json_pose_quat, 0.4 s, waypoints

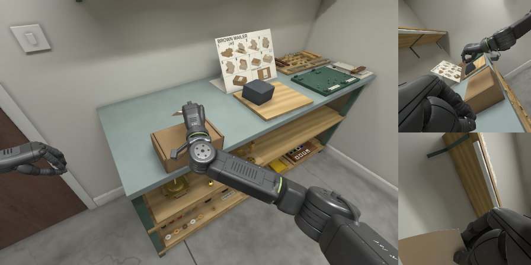R 633 89 191, 90 11 -43, 39 26 88, 0, tips 13 35 104, 20 45 105, 5 42 105, -8 36 47, -18 35 43. L 371 370 183, 25 -34 -91, -69 59 -42, 0, tips 12 -35 104, 18 -42 105, 3 -41 105, -10 -42 102, -23 -44 92. Base. Head 5 42. Camera 136 10 549, 74 7 -67, 10 -100 0
{"right": {"position": [0.633, 0.089, 0.191], "rotation": [0.394, 0.491, 0.689, 0.359], "gripper": 0.000, "thumb": [0.013, 0.035, 0.104], "index": [0.020, 0.045, 0.105], "middle": [0.005, 0.042, 0.105], "ring": [-0.008, 0.036, 0.047], "little": [-0.018, 0.035, 0.043]}, "left": {"position": [0.371, 0.370, 0.183], "rotation": [0.047, -0.401, 0.890, -0.213], "gripper": 0.000, "thumb": [0.012, -0.035, 0.104], "index": [0.018, -0.042, 0.105], "middle": [0.003, -0.041, 0.105], "ring": [-0.010, -0.042, 0.102], "little": [-0.023, -0.044, 0.092]}, "base": [0.000, 0.000, 0.000], "head": [0.096, 0.734]}

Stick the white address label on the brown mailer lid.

{"right": {"position": [0.631, 0.078, 0.166], "rotation": [0.441, 0.443, 0.699, 0.346], "thumb": [0.013, 0.044, 0.100], "index": [0.018, 0.040, 0.102], "middle": [0.004, 0.035, 0.101]}, "left": {"position": [0.440, 0.317, 0.170], "rotation": [0.043, -0.435, 0.874, -0.212], "thumb": [0.012, -0.038, 0.103], "index": [0.018, -0.039, 0.104], "middle": [0.003, -0.040, 0.105]}, "head": [0.093, 0.733]}
